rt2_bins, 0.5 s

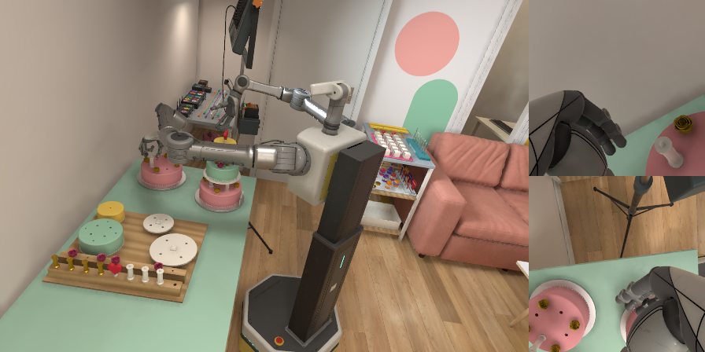R 703 72 341, 7 91 -41, -3 -41 -91, 104, tips 9 -10 133, 25 112 135, 6 113 135, -11 113 131. L 752 408 185, 4 3 -100, -66 -75 -5, 35, tips 14 -25 134, 25 -77 136, 7 -76 135, -11 -44 71. Base. Camera -628 1175 1027, 56 -66 -50, -70 -70 15

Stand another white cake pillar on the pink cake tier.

0 128 128 128 128 128 128 0 128 128 128 128 128 128 128 128 128 128 128 128 45 171 124 128 128 159 168 128 128 128 128 128 128 128 128 128 128 128 128 128 128 128
